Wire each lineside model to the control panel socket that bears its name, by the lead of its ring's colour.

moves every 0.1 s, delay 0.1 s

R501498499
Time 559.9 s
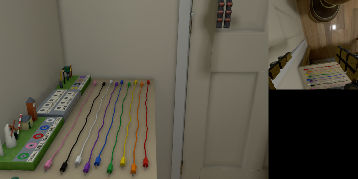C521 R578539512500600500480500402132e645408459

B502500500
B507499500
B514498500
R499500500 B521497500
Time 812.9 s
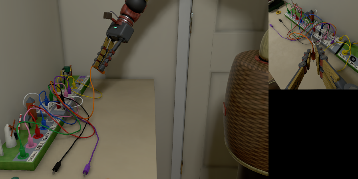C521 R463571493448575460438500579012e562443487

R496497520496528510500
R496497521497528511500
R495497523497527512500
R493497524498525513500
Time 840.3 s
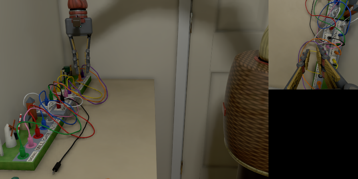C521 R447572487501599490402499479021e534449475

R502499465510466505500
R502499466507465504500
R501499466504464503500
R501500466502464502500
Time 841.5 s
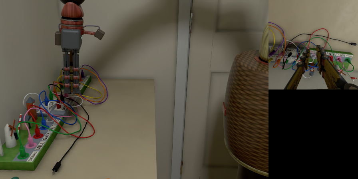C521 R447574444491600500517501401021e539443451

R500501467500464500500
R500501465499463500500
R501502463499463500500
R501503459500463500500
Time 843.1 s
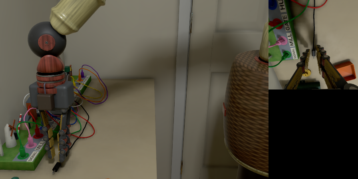C521 R446599394498600492599501487021e528466427

R501501501499501500500
R501504501499501499500
R501508501499501499500
R501509500
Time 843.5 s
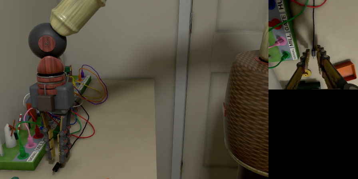C521 R446600394499600491599500486021e527467427

R501508500
R501505501
R501502501
R501500501
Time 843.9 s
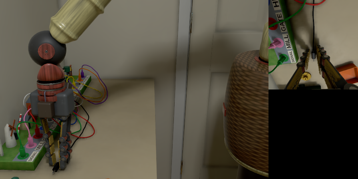C521 R446604394499600491599499486021e526470427

hold
Re494501498
hold
hold
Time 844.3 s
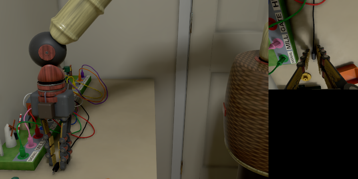C521 R446604394499600491599500486021e525470427

R502499501500500500479
hold
hold
hold
hold
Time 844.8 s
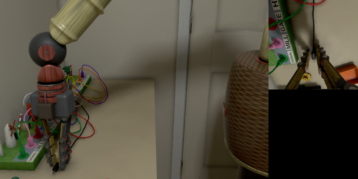C521 R446605394499600491599500486015e525469427

hold
hold
hold
R502496501
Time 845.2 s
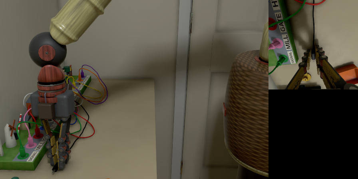C521 R446605394499600491599500486013e525470427

R508488500
R518479500
R540480500
R561488502
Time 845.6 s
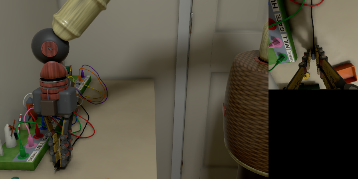C521 R449601394499600491599500486012e528465427

R572495507
R569495516
R558496534
R545496551500502499500
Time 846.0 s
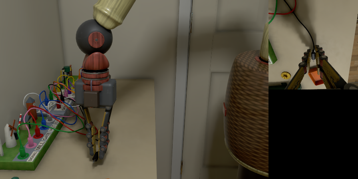C521 R475598397498600491599501486012e541450428

R531496562500511499500
R520496564500520499500
R512497557500527499500
R506497547501530499500
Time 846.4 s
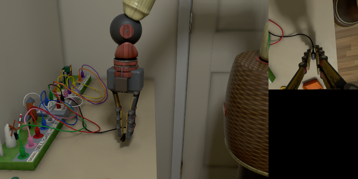C521 R489597420497599490596500472012e548441440

R504497538501531499500
R502497533501531500500
R501497530501531500500
R501496528501531500500
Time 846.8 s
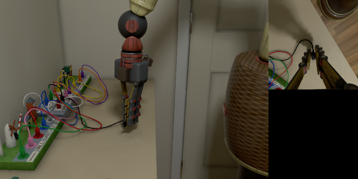C521 R491597436494600492576499435012e550439449

R501496527501531500500
R502496526500531500500
R501496525500530500500
R500495525500530500500
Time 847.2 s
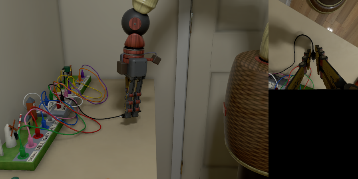C521 R491596447492600496541499409012e551437453

R501495525501531500500
R501495525501531500500
R500494525500531499500
R499494525500531498500
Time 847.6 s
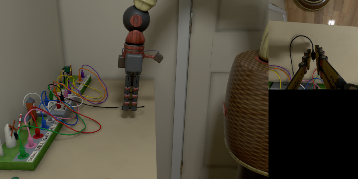C521 R491595457491600500499500400012e551436458

R499494525500530497500
R499494525499530496500
R497493525498530496500
R497492525497530495500
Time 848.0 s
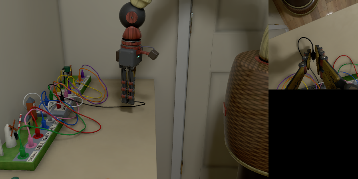C521 R490593467496600502457500410012e551436462

R498493525496530495500
R496492525495530495500
R496492525493529494500
R496491524492529494500
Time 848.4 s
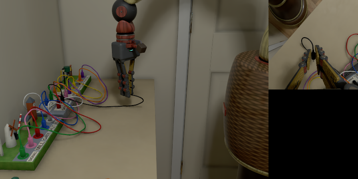C521 R489590477502600496423499436012e549437469

R496491524491528495500
R497491524490528496500
R497491524489528497500
R497491523488528498500
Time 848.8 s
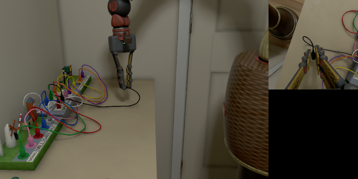C521 R487587487506598481404500471012e547439480

R496491522488528500500
R496491522488528501500
R495490522488528502500
R495491521489528503500
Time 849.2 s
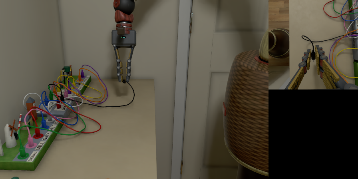C521 R485584496496593464401500511012e550440491

R494491520489528504500
R494491518489528505500
R493491517490529506500
R493492516491529507500
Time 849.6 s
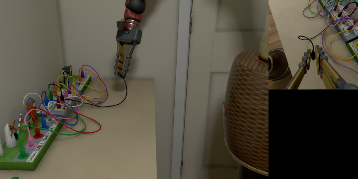C521 R482581505475586455413500548012e555441499

R492492515492528508500
R490492515492528510500
R488492514493528511500
R486492513494528512500
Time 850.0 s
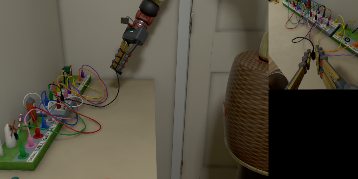C521 R478578512449576460439500579012e562440502

R484491513494527513500e506506495
R481491512495526515500
R476491512496525517500
R472491513497524519500
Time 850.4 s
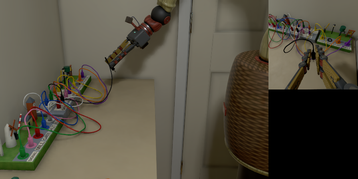C521 R471575518424561478472501596012e565443500

R466491514499521522500
R459493516500518525500
R449499516501511525500
R444508515501506523500
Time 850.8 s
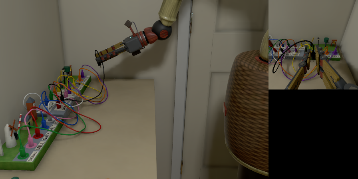C521 R457572525407536501502501600012e561454497

R451523510501502517500
R466537503501501511500
R482539498
R492531496
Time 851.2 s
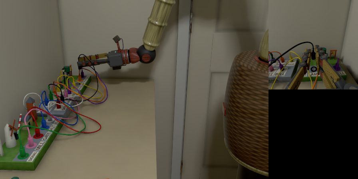C521 R438581530401512507507501600012e547479501

R497516496
hold
hold
R500499498
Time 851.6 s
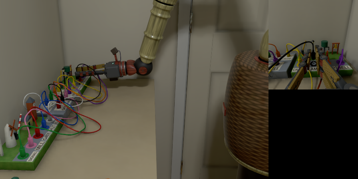C521 R436590530401510507507500600012e544488502

hold
hold
R501498499
R501498499
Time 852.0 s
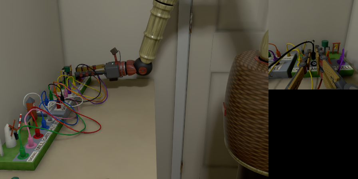C521 R435590530401511507507500600012e543488502

R499498500
R498500500
R499502500
R501504500
R501503500
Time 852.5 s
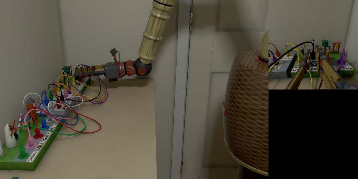C521 R435591530401511507507500600012e543489502

R501503499
R501504499
R502505499
R502506498
